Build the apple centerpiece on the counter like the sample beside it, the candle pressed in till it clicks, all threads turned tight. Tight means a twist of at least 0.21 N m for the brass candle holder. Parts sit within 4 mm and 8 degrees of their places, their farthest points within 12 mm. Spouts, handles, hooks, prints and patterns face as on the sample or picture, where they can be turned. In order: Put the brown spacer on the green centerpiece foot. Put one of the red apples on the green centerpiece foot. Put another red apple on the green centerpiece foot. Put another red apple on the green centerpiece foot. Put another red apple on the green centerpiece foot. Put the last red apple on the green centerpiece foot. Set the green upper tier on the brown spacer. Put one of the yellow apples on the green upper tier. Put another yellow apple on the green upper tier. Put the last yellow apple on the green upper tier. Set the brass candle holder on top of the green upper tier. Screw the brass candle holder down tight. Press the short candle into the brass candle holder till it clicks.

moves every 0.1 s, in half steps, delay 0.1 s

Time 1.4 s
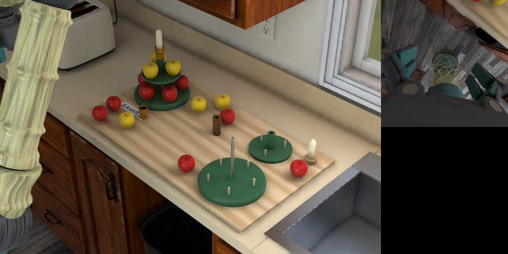C536 R365724631500600500583500445112e427622539

hold
R506502501
R517504503500502500500
R539512507503508498500
R562522512507514495500
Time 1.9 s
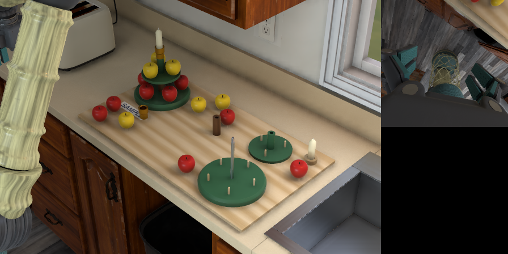C536 R370726632500600501582500443112e428622538

R581530514508522494500e511498485
R592536516509526491500e507496485
R596538515509528489500e498494487
R598536514511528487500
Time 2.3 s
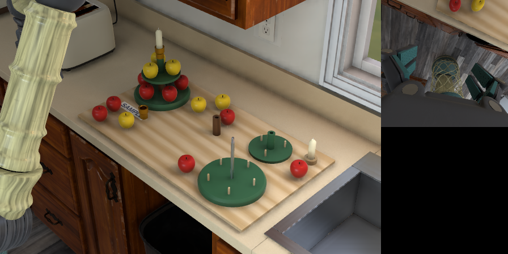C536 R389733636506600506570500429112e430621535

R597536512511528487500
R597536512509530489500
R598536514508530487500e483496510
R600534513507528485500
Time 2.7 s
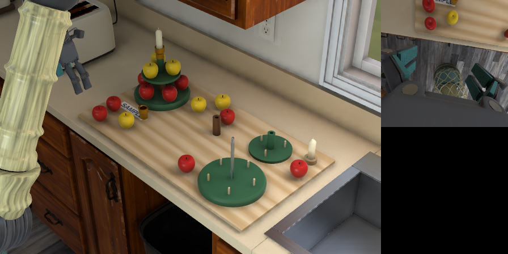C536 R411742639516598511553500415112e427620535

R600534510507528485500
R599532511507528485500e474504526
R599532511505528487500e479508532
R600534510504530485500e476510539
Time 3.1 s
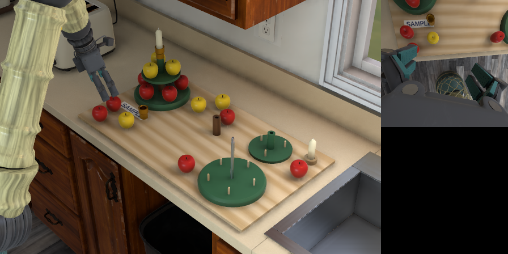C536 R433749641527596510533500406112e423621541

R600532510504530485500
R599530508504528485460
R600530510503528483460e481524550
R601532507501528484460
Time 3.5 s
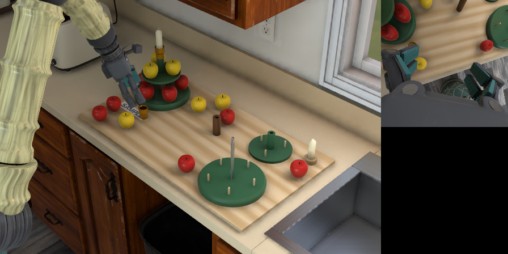C536 R455756643539592504512500401087e420626550

R602532509501528484460
R599530508500528483479
R599530508498530484500e501544563
R599530508498530484500e513550560
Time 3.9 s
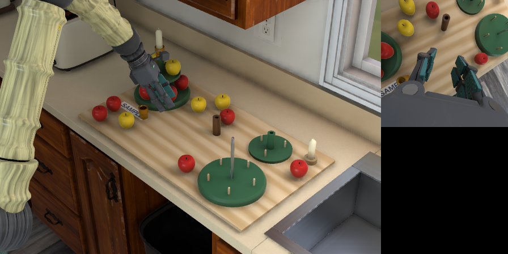C536 R477763645548587494489499401046e420634563

R600534510498528484500
R599534511497528485500
R591532511497520490500
R582534513500510493500e542550532
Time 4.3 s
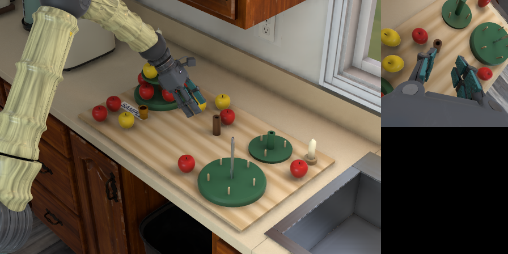C536 R499771648554583483470499405046e425647575

R566528507
R543518506
R519508506
hold
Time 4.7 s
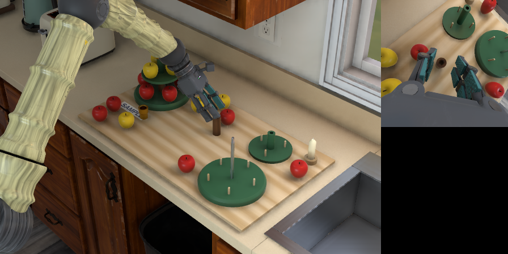C536 R509776649554582482469500405046e432653578

hold
hold
R500500500
R500508503
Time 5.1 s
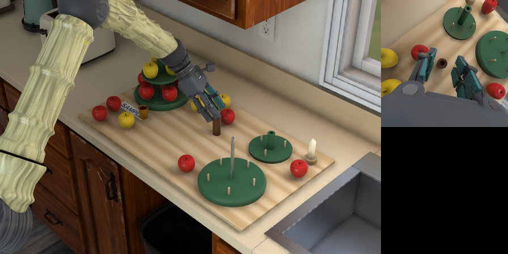C536 R509776649555582482469500405046e432653578

R501520504
R508536501
R517546496
R515542494501500502500
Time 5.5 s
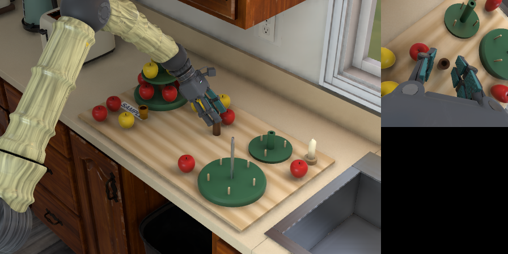C536 R511783649555582482469500405046e433657581

R509528496
R503512498
hold
hold
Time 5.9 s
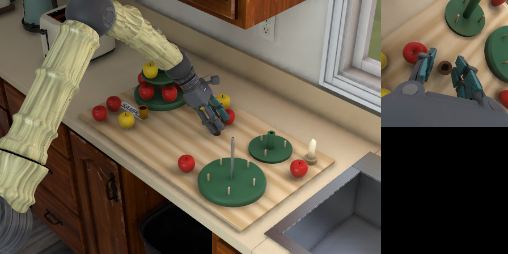C536 R513787649554582482469500405046e434660582

R499500498500500500460
R500500500500500500460
R498498501500500500460
R498498501500500500475
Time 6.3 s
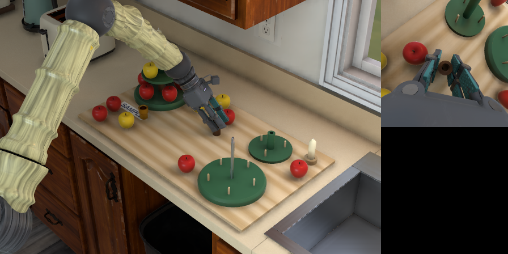C536 R512787649554582482469500405024e434659582

hold
hold
R500494500e505496494
R499482498e503490490
R502470486e499478481
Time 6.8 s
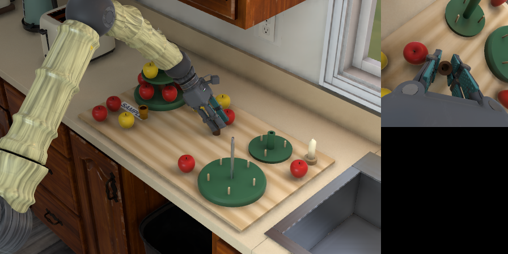C536 R512786649554582482469500405024e435658581

R506460464e498464470
R508450443500504500500e497450458
R511440429500508500500e497444448
R511436421498510501500e495442445
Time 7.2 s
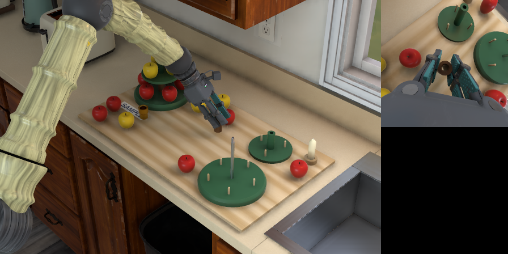C536 R514776640554582482467501406024e434648572

R509434420498514501500e495444445
R511432421499516498500e494448443
R509434423499516498500
R509432423498516501500
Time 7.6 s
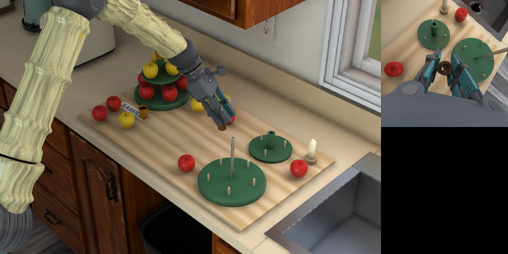C536 R516762622552582477458501409024e432636559

R509432423498516501500
R507436419498516501500e490456441
R508440418499514498500e490458438
R510450417499510498500
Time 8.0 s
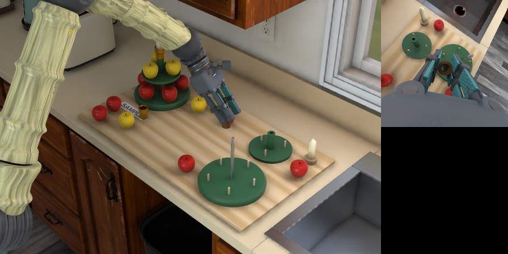C536 R518748605549582471449500414024e430626545

R511466419498506501500
R510478434
R507490458
R504500478
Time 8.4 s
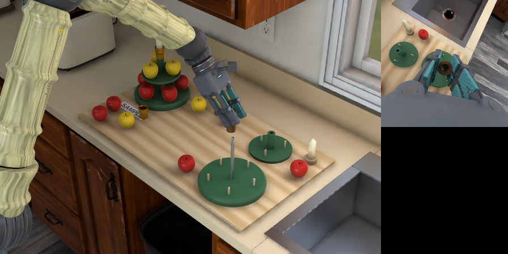C536 R521741589548582469446500416024e429621536

R501500492
hold
hold
hold
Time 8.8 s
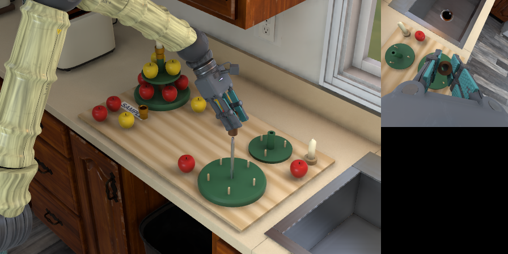C536 R521741587548582469445500416024e428621535

R500510503
R500522503500500497500e504508512
R498530501
R498534501
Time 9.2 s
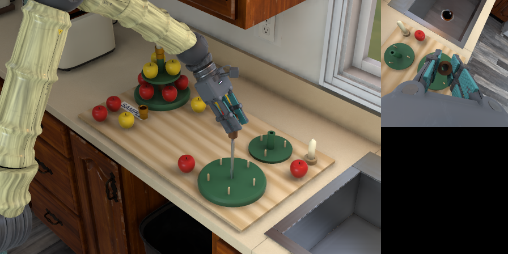C536 R521746588549582469445501416024e429622538

R500540500
R500546500
R500554500e515520528
R498562501e518524532
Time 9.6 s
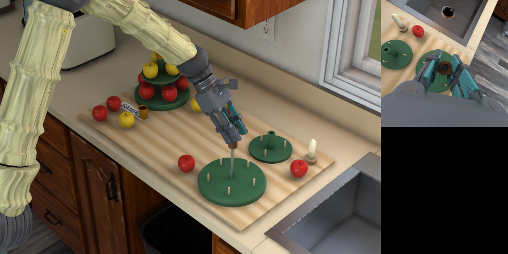C536 R521756588549582469445501416024e431626544

R499566498
R500566500
R498564501
R498564501e517532537
